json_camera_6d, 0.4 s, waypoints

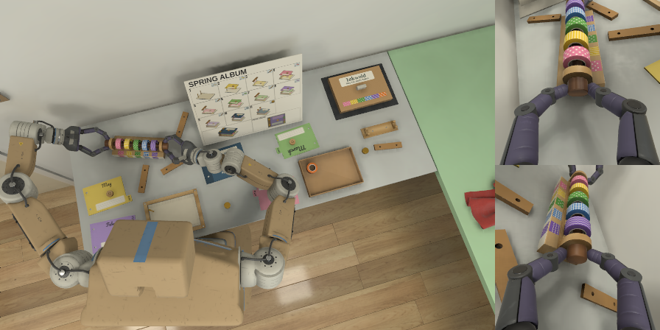R -314 -73 1261, -84 -25 49, 4 -91 -41, 25, tips 0 -22 145, 0 20 146. L -551 -86 1264, 79 10 61, -5 99 -10, 21, tips 0 20 145, 0 -18 145. Base. Camera 1264, 1 -24 -97
{"right": {"position": [-0.314, -0.073, 1.261], "rotation": [-0.548, 0.324, -0.771, 0.038, -0.912, -0.409], "gripper": 0.025, "thumb": [0.000, -0.022, 0.145], "index": [0.000, 0.020, 0.146]}, "left": {"position": [-0.551, -0.086, 1.264], "rotation": [0.614, -0.048, -0.788, -0.051, 0.994, -0.100], "gripper": 0.021, "thumb": [0.000, 0.020, 0.145], "index": [0.000, -0.018, 0.145]}, "base": [0.000, 0.000, 0.000]}

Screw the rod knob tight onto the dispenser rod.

{"right": {"position": [-0.315, -0.074, 1.262], "rotation": [-0.532, -0.092, -0.841, 0.044, -0.996, 0.081], "gripper": 0.008, "thumb": [0.000, -0.013, 0.143], "index": [0.000, 0.007, 0.142]}, "left": {"position": [-0.553, -0.083, 1.264], "rotation": [0.597, 0.360, -0.717, -0.049, 0.908, 0.415], "gripper": 0.006, "thumb": [0.000, 0.007, 0.140], "index": [0.000, 0.000, 0.138]}, "base": [0.000, 0.000, 0.000]}
